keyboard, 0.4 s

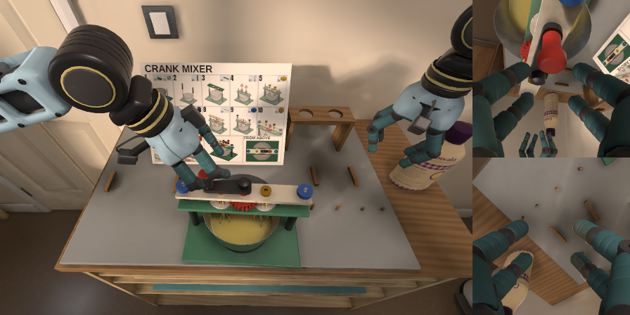R 301 318 289, 0 100 1, -77 -1 64, 40, tips 19 -28 131, 19 28 132, -19 28 131, -19 -28 131. L -42 313 242, 47 88 11, -25 1 97, 38, tips 18 27 130, 19 -27 131, -19 -26 131, -19 26 131. Base. Head 0 50. Camera 1431, 0 77 64, 100 0 0

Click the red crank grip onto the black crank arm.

L> d2 r4 k4 j15 x1
